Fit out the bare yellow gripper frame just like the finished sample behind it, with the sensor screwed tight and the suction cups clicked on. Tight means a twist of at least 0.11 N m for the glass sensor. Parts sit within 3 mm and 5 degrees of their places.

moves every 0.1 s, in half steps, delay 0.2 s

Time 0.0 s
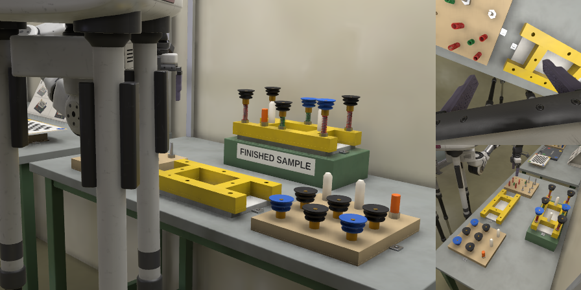C512 R459552639500600499600500492110e373515625

hold
B499501497
B497503488
B493506475
B490509463
B486511452
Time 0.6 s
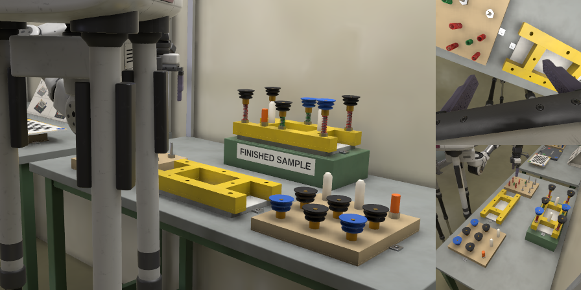C512 R461552638500600499599500490110e374515625

B484514442
B482516434
B481518428
B480519425
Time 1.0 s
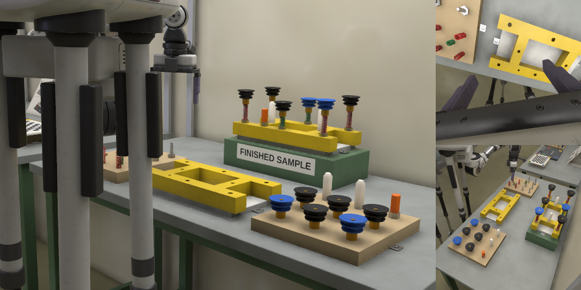C512 R475552626499600499597501475110e385515626

B480520423
B480519423
B480518425
B481517430
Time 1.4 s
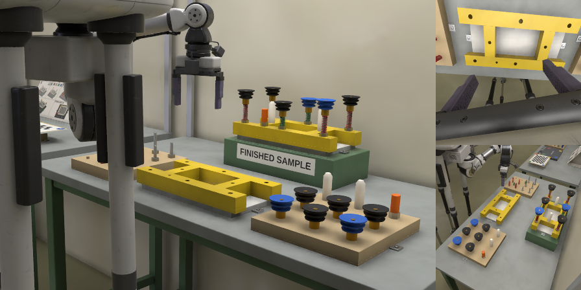C512 R492552602499600500588501452110e408515624

B483516436
B485514445
B488511455
B491508467
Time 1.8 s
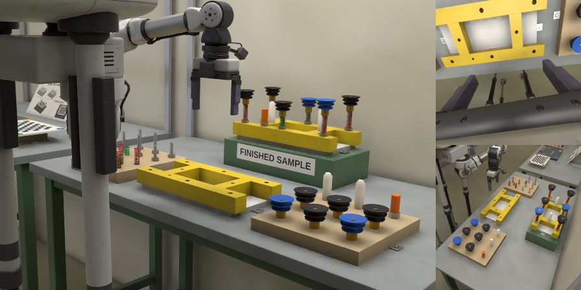C512 R501552583499600500578501438110e420515620

B494505479
B497502491
hold
hold
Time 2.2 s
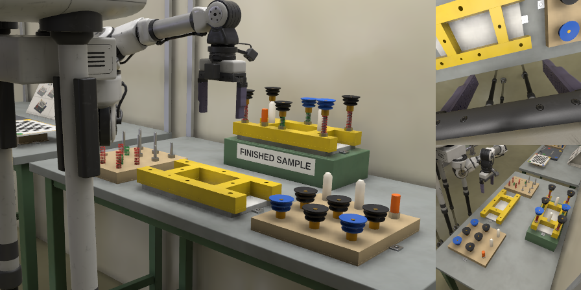C512 R504552573499600500573501431110e428515616

R520506496500494500460
R541514489500486500460
R567524480500478500460
R587530476500472500500e589494494
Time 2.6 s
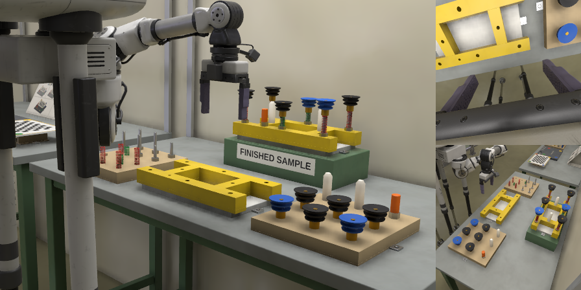C512 R507553573499600500575500434110e429515616

R596534472500468500500e604510495
R600536471499466498460e603510487
R600536471501466497460e602518483
R600536471501466497470e603530481
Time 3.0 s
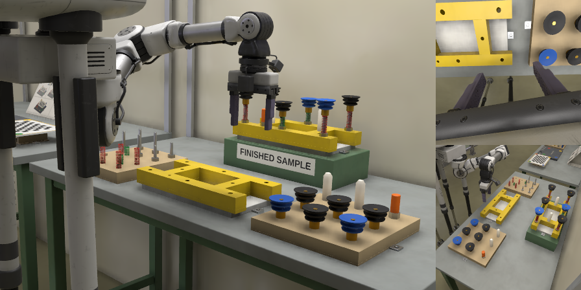C512 R525559568498600500587501450073e447513615

R600538471499468498500e599526474
R602538471499468498500e592514465
R600536471499466498500e587510458
R599536469499466498500e586514455
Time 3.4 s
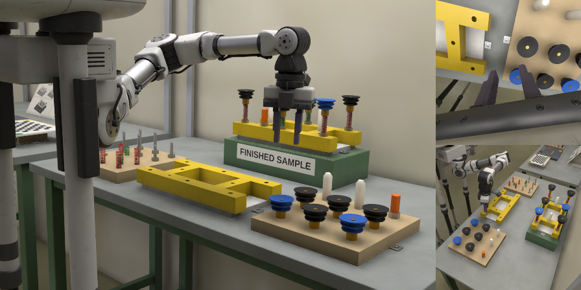C512 R546567563499600500596501472036e468518611

R600536471502466499500
R602536471502466499500
R602536471499466498500
R600538471499468498500
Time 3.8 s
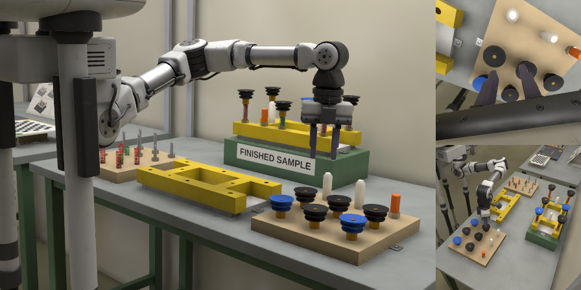C512 R569575556498600500600502500036e491521599

R600538471501468497500
R600536471501468497500
R592534474499468498500
R581532477499472498500
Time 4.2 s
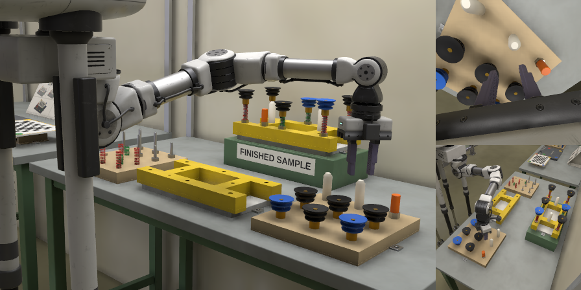C512 R590583551499600500597501523036e507527584

R561526482501480497500
R541516489501486497500
R520508496
hold
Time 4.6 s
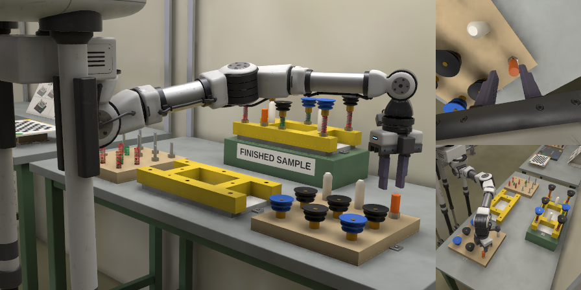C512 R603588547499600500593501538036e516533569

R502500499500500500500
hold
hold
hold
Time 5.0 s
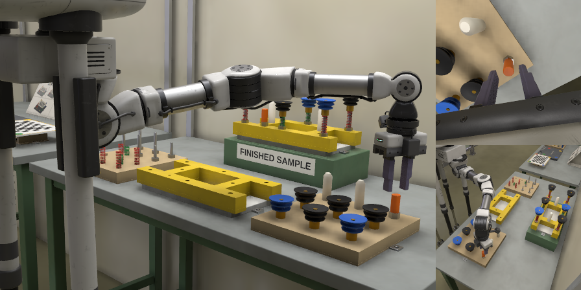C512 R604588547499600500592501539036e517533568

hold
R501512497
R501524496
R501540496
R499546498
R500540500
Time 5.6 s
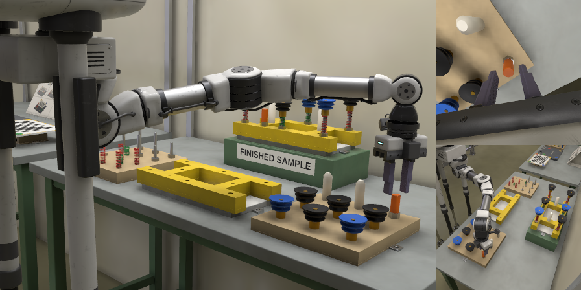C512 R604591547499600500592501539036e517535568

R500526500
R500514500
hold
hold
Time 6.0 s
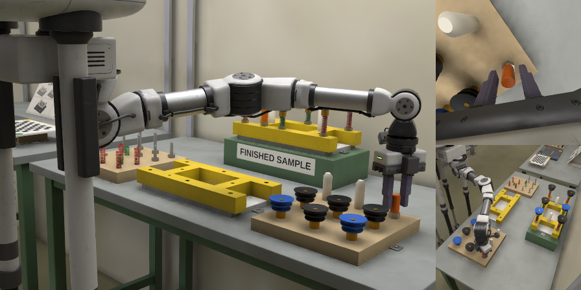C512 R604598546499600500592501539036e518538569

R500498500499500498464
hold
hold
hold
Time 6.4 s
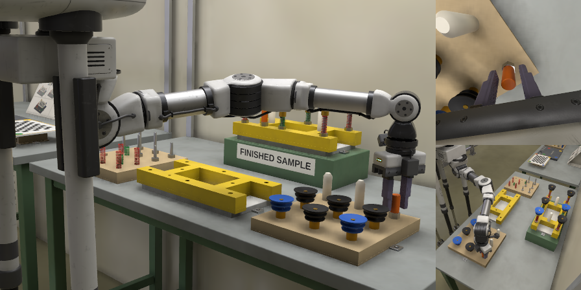C512 R604599546500600500592500539036e517538570

hold
hold
R500498500
R500480500
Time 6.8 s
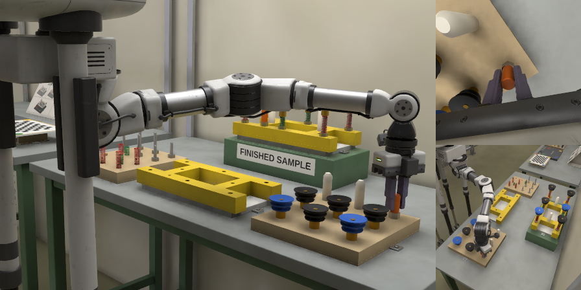C512 R604599546500600500592500539019e517538570

R496458501
R482438508500492500500
R461432517501482502500
R440440528501472502500
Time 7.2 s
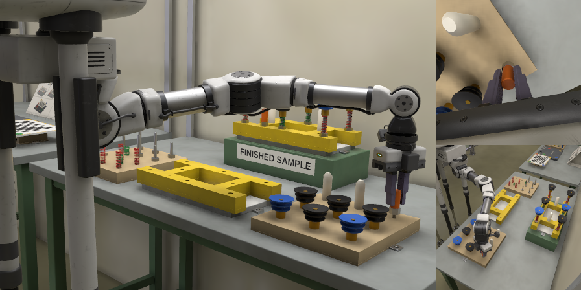C512 R604593546500600500592500539019e516534571

R423458536500466500500
R414478539500462500500
R412490540498460501500
R414498539499460503500
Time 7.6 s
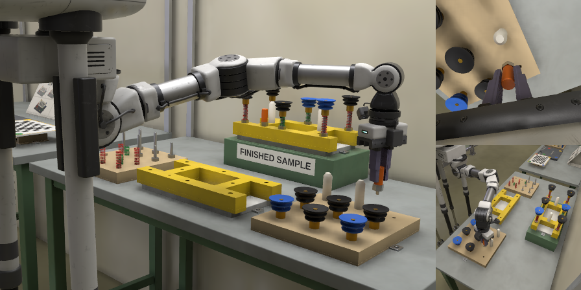C512 R591583552501600501582499558019e504526586

R414500539499460503500
R411502538499460503500
R411502538498460501500e421498562
R414502539500460500500e424506557
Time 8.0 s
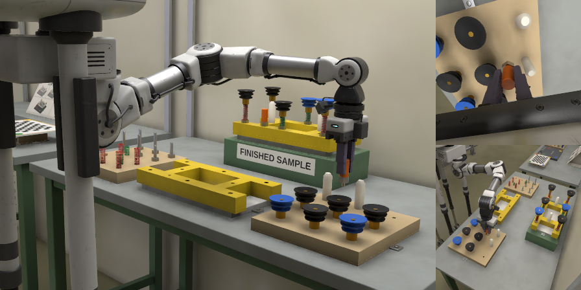C512 R572582560500600500562500579019e489520600

R414502539500460500500e421496547
R414500539499460503500e420502545
R412500540499460503500e418518546
R414502539498462501500
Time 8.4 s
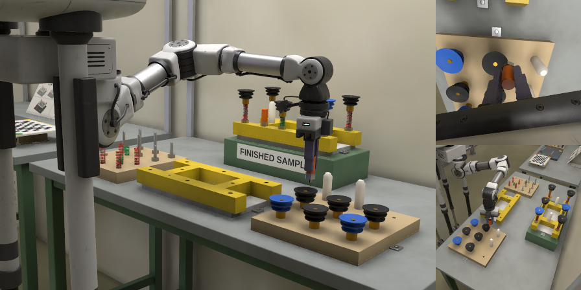C512 R554582568500600501537499593019e472521610

R414502539500462500500
R414500539501460502500
R414502539501460502500
R414502539498462501500
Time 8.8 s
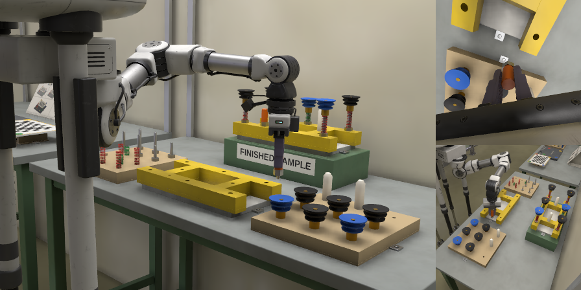C512 R536582576500600500510500600019e453521617

R414500539498462501500
R414500539500460500500e401510505
R414502539501460502500e403530507
R416502538501460502500e401524499
